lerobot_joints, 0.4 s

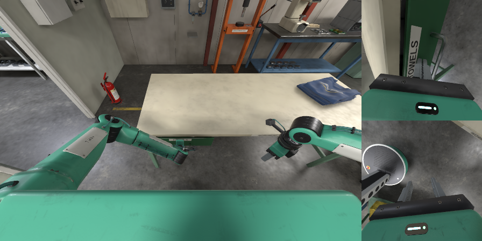R joints 68 91 -88 135 75 -75 12, 348 -406 964, 0 0 -100, 57 -82 0, 50. L joints 62 11 -123 91 8 -74 31, 534 3 726, 72 0 -69, -69 -1 -72, 2. Torso joints 716. Base. Head 0 52. Camera 128 -2 1500, 62 0 -79, 0 -100 0
{"right_j1.pos": 68.1, "right_j2.pos": 90.5, "right_j3.pos": -88.4, "right_j4.pos": 135.2, "right_j5.pos": 75.1, "right_j6.pos": -75.5, "right_j7.pos": 12.1, "right_grip.pos": 46, "left_j1.pos": 62.1, "left_j2.pos": 10.8, "left_j3.pos": -122.9, "left_j4.pos": 91.5, "left_j5.pos": 7.7, "left_j6.pos": -73.7, "left_j7.pos": 30.7, "left_grip.pos": 2, "t1.pos": 715.6, "forward.pos": 0.0, "left.pos": 0.0, "turn_left.pos": 0.0, "pan.pos": 0.0, "tilt.pos": 51.6}

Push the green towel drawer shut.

{"right_j1.pos": 68.1, "right_j2.pos": 90.5, "right_j3.pos": -88.4, "right_j4.pos": 135.1, "right_j5.pos": 75.1, "right_j6.pos": -75.5, "right_j7.pos": 12.0, "right_grip.pos": 46, "left_j1.pos": 62.4, "left_j2.pos": 10.8, "left_j3.pos": -122.6, "left_j4.pos": 90.1, "left_j5.pos": 7.8, "left_j6.pos": -72.5, "left_j7.pos": 30.2, "left_grip.pos": 6, "t1.pos": 715.6, "forward.pos": 0.0, "left.pos": -0.1, "turn_left.pos": 0.0, "pan.pos": 0.1, "tilt.pos": 51.6}
